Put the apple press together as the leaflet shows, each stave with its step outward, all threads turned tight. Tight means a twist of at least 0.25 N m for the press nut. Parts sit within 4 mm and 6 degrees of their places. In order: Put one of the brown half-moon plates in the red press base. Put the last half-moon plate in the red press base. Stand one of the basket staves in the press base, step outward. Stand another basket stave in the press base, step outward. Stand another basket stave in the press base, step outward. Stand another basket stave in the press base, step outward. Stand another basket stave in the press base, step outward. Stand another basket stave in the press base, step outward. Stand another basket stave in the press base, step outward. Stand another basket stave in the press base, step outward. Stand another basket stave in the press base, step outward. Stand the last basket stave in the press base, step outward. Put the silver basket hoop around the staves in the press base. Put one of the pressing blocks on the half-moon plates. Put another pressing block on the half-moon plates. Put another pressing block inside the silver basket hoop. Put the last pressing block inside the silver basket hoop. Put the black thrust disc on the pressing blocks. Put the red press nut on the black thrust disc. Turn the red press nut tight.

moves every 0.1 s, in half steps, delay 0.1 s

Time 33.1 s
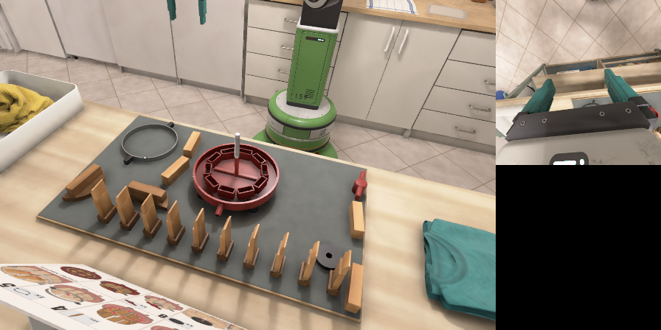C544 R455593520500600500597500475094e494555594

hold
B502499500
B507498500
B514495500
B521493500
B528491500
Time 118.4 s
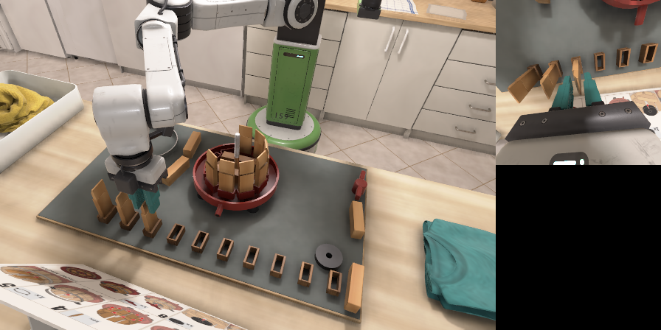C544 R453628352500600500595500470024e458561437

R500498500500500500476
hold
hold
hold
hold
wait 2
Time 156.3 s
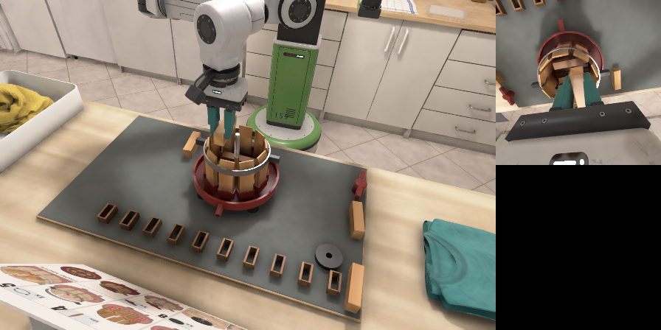C544 R491609386499600500405499530023e448558460

R504582499
R500554500
R498534501
R498518501
R500510500
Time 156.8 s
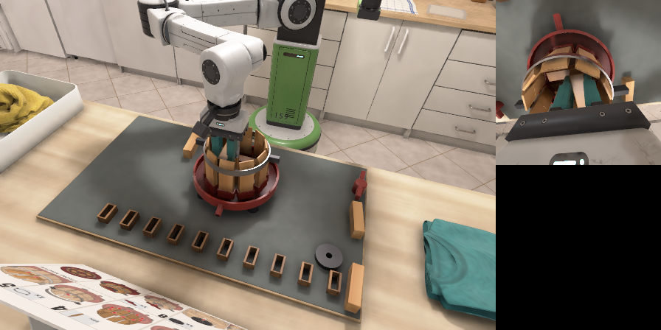C544 R492625386500600500404500530023e447570460

hold
hold
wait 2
R498502501
R498504501
R500506500
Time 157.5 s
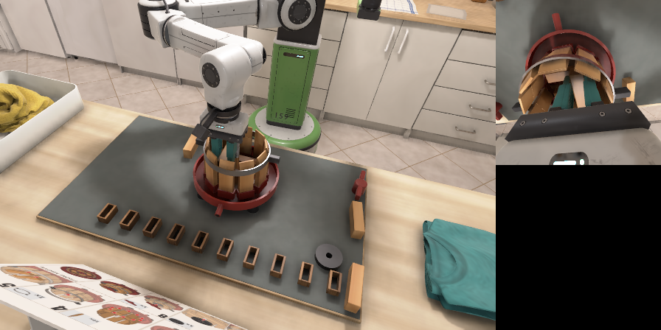C544 R491626386500600500404500530023e447571460

R500506500
R500508500
R501506502
hold
hold
R500502500500500500510
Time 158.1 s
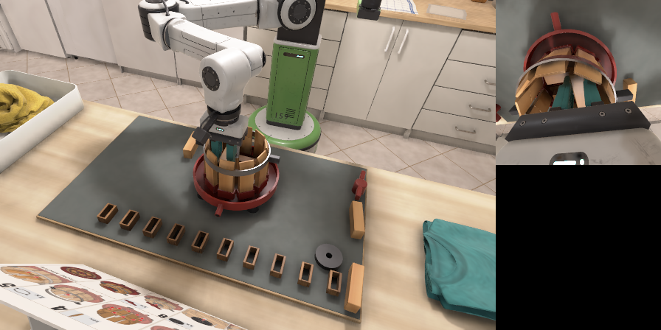C544 R492628386500600500404500530023e447572460

R500502500500500500506
hold
hold
hold
hold
R500488500
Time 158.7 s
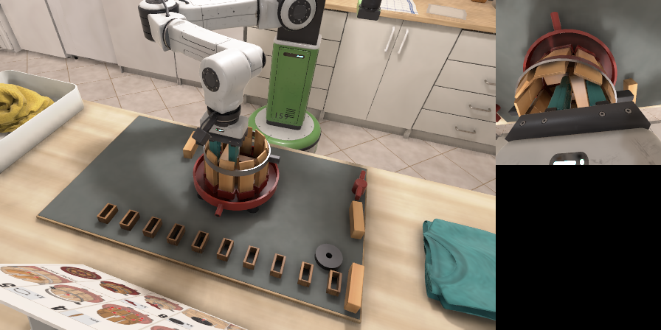C544 R492628386500600500404500530029e447572460

R500472500
R500446500e499462498
R500418500
R498396501500500500517
R497386505e506428500
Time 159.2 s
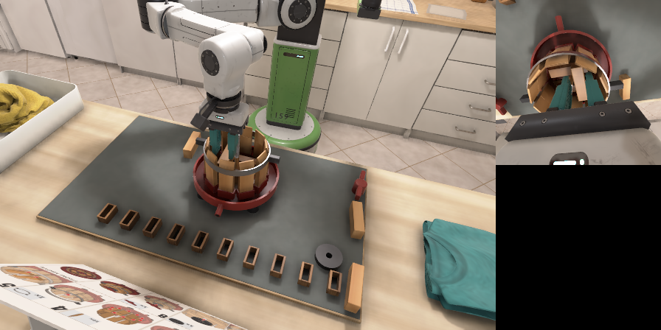C544 R491618386500600500404500530029e447565460

R481410524
R458462553502496499500
R440516574502494499500
R435550578500494500500
R435566578500494500500e486546601
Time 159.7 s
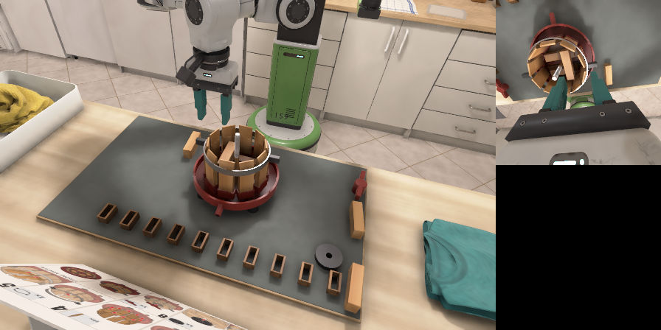C544 R484602395500600500404500527046e445557471

R438570578501494502500
R443576572501494502500
R449586561500494500500
R463588546
R479580528
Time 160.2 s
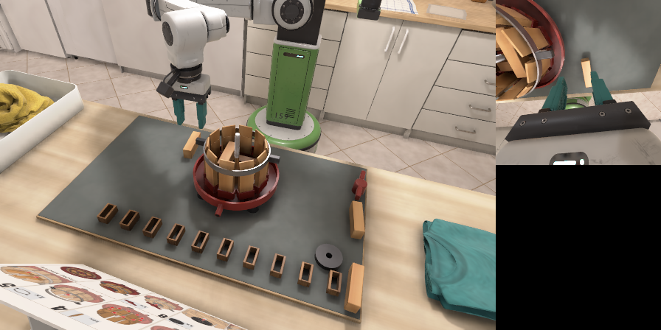C544 R468622414500600500402500522046e443572496

R492562512
R497542503e504518502
R500524500
R500512500
hold
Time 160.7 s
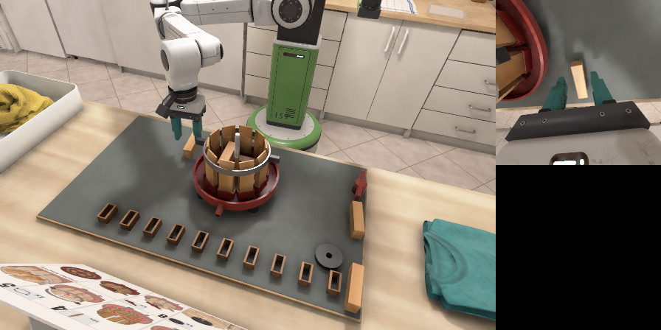C544 R465636418500600500402500522046e444581501

R500500500
hold
hold
R500510500
R500524500
R500534500
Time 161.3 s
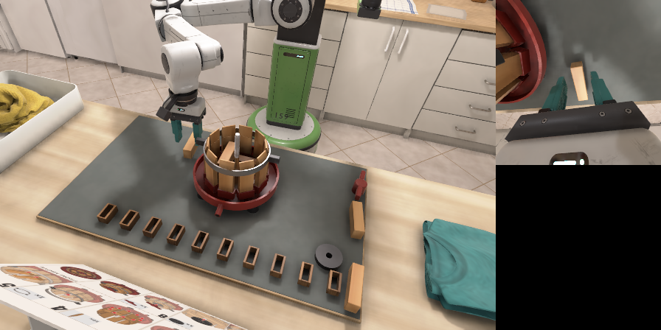C544 R465639418500600500402500522046e445582501

R500534500500500500488
R500526500
R500516500500500500460
R500506500500500500460
R500500500500500500465
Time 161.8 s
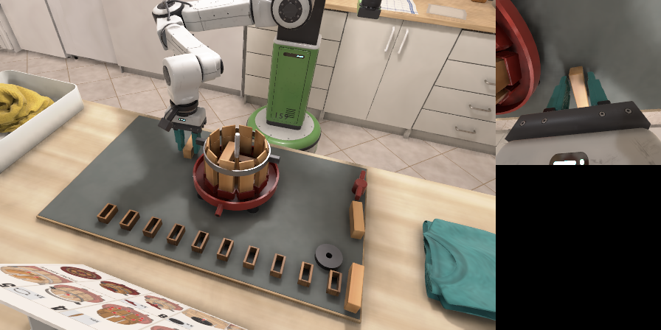C544 R465645418500600500402500522031e445586502

hold
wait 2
R500496500
R500480500
R502460499
R502428499
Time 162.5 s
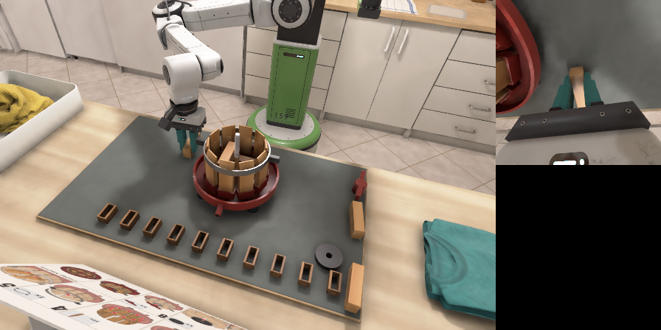C544 R465644418500600500402500522023e445586502

R506404495
R519390482500502500500
R537392466e489428449
R553402451502504499500
R565414440502504499500
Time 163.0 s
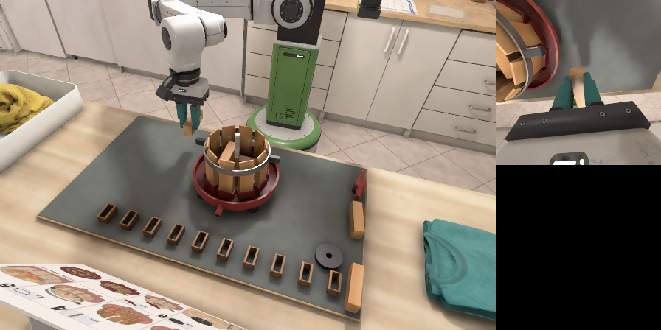C544 R469620414500600499403500523023e443571496

R570420434500504500500
R571424432500504500500e513434403
R571424432500506500500
R571424432
R574432433500504500500
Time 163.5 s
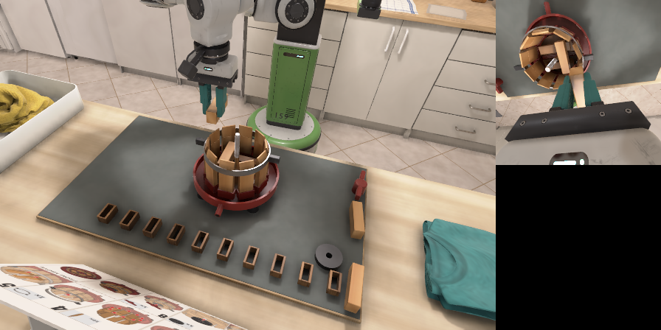C544 R487599397500600500404500527023e445554471

R574448433499506498500e539456410
R554512449e525494437
R528578471e507536465
R511618488
R504622499500500500500
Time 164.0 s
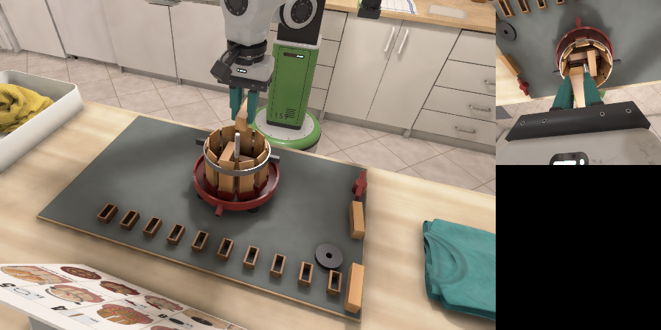C544 R502596383500600500405500530023e452550452

R501610502
R498592501e494552505
R498566501
R498542501
R500520500
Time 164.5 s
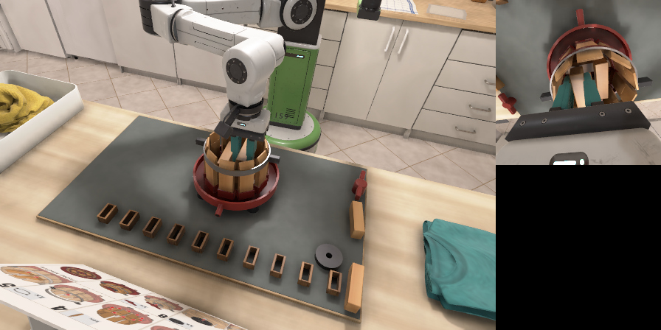C544 R503623383500600500405500530023e451566451

R501512502
hold
hold
hold
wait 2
R500500500
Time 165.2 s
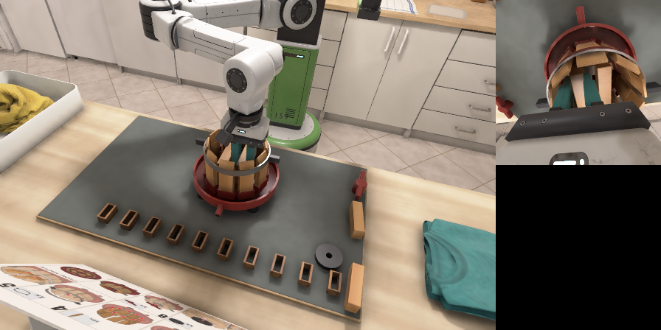C544 R503626383500600500405500530023e450568451

R500504500
R500506500
R500506500
R500508500
R500508500
hold
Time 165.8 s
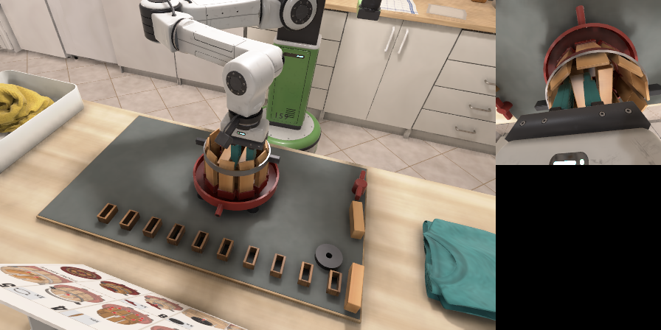C544 R503628383500600500405500530023e450569451

hold
R500502500500500500510
R501502502500500500506
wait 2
R500500500
hold
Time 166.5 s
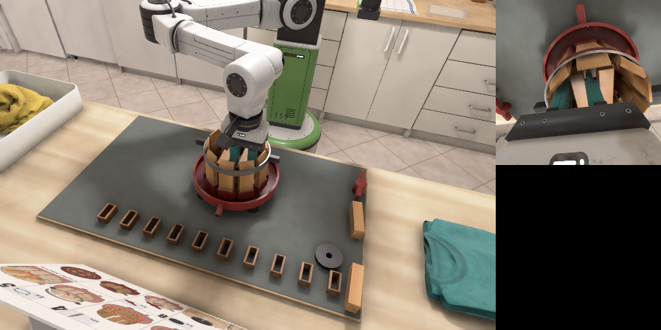C544 R503628383500600500405500530029e450569451

R500488500
R500470500
R500442500
R502414499e503442497
R516408484500500500517
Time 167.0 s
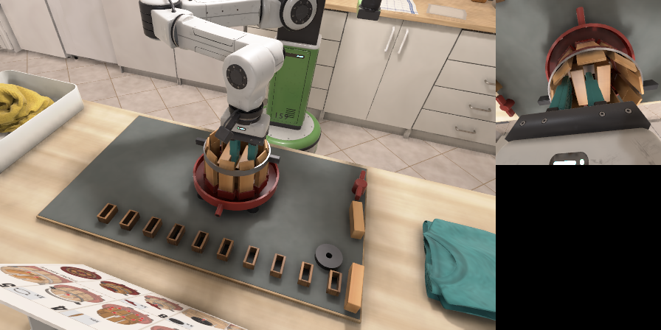C544 R503622383500600500405500530029e450566451

R540424461
R562464437
R576506423500502500500e555496410
R582538418
R584546416
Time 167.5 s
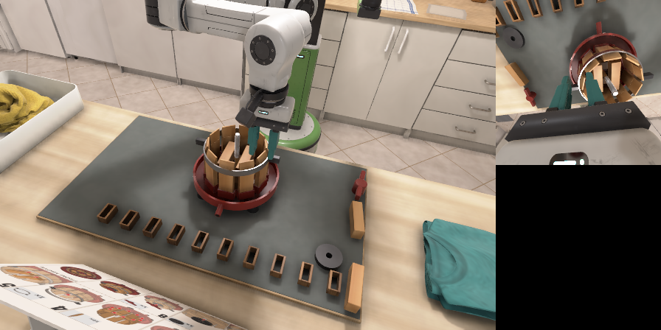C544 R516610369500600500405500531038e463558432

R581548416500502500500
R581548416e582526418
R583548415497502500500e589526423
R583548415497502500500e593526430
R581548416e599530435
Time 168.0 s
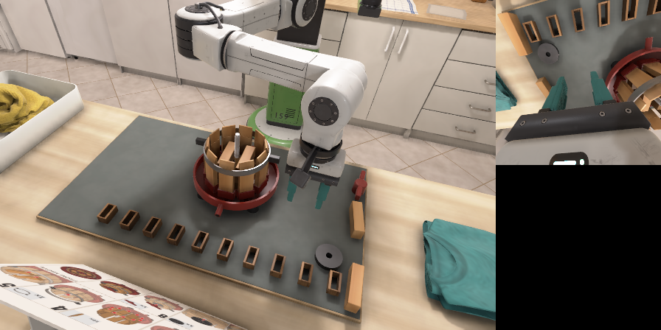C544 R536620349500600501405500532046e480563414

R581546416497502500500e610524439
R575548424
R564540436498502501500
R545536454
R525528471
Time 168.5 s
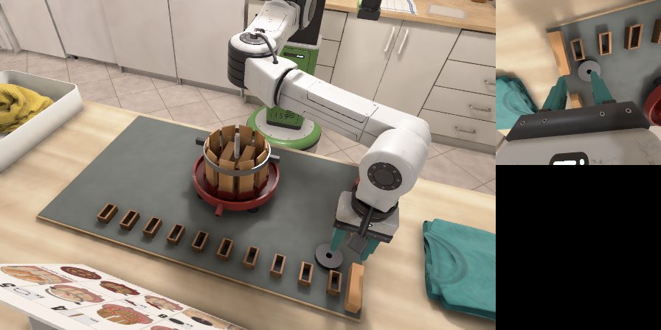C544 R557633328500600501406500534046e512571399

R508520485
R505512493
hold
R500502500
hold
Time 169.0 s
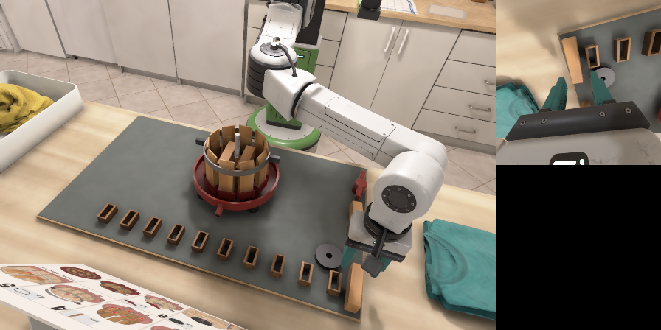C544 R560637325500600500406500534046e515573398

hold
hold
R503508497
R505518496499502498500
R506526498
R502528499500502500488
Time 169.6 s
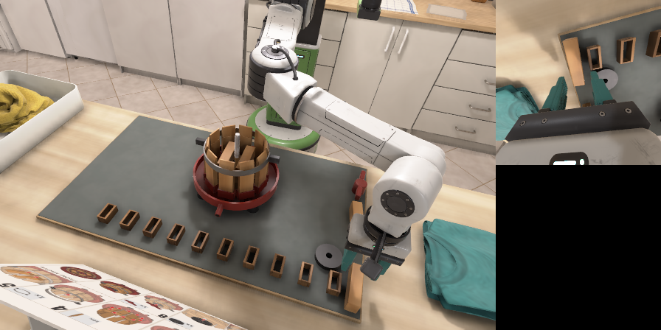C544 R561640324500600500406500534046e516574398

R500522500e506508500
R500512500500500500460e503500500
R500504500500500500460
R501502502500500500460
R498500501500500500465
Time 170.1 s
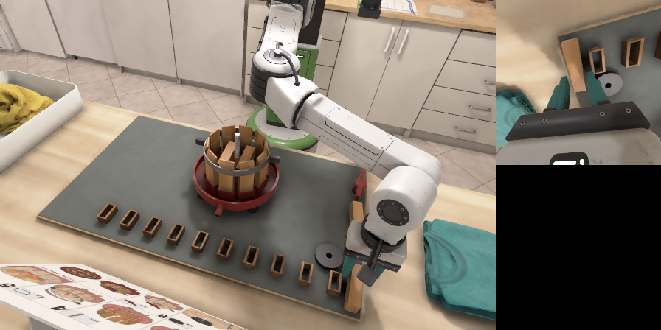C544 R561644324500600500406500535031e517576398

hold
R500500500
R500496500
R498480501
R497456505500502500500
R489428517500510500500
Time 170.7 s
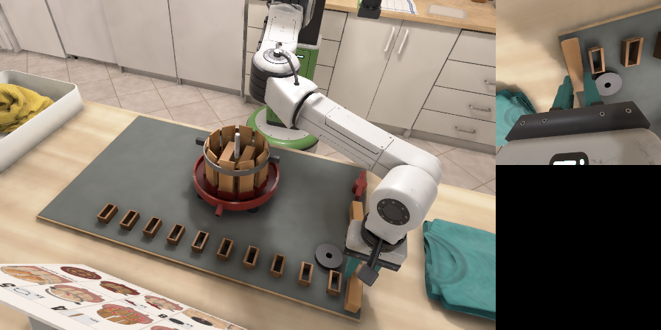C544 R561643324500600500406500535023e516576398

R476410533500520500500
R455410556500536500500e410448526
R441420576500548500500e396448541
R431430586502554499500e391454550
R430438590503556500500e399464556
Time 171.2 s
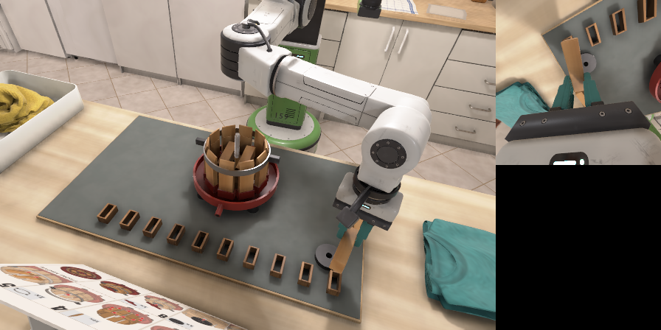C544 R550621338500600499420501560023e493563406

R430434590503556500500e405456564
R431440592503556500500e413462568
R430436590502556499500e418456574
R431436592502558499500e423456580
R431438592503558500500e432456583
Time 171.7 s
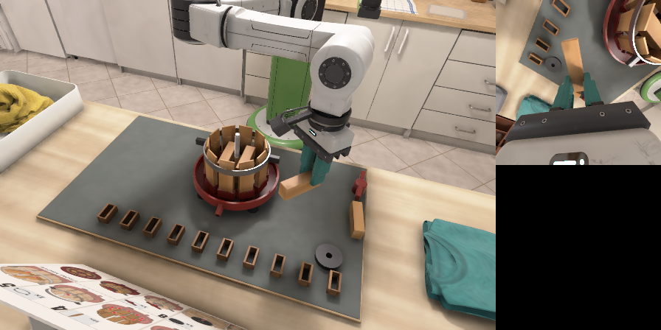C544 R534606358500600499455501589023e474554420

R430436590503556500500e438450591
R430436590502556499500
R430440590500556500500
R431464589501556502500
R437498584503552500500e459484600
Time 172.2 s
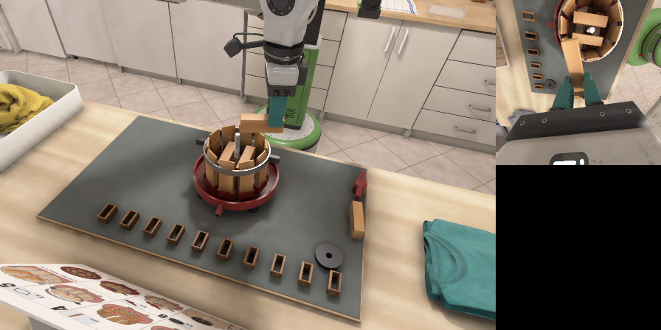C544 R515590382500600499504501600023e457542445

R458554556502536499500e467518567
R481598524e478550524
R497612505e486562499
R500598500e489556496
R500568500
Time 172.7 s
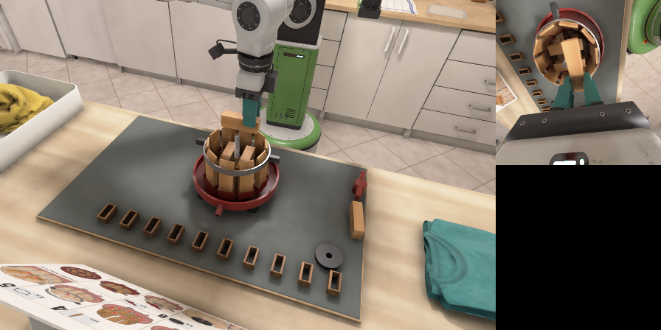C544 R506608394500600500529500596023e449551458

R500542500
R501522502
R501512502
R500504500
hold
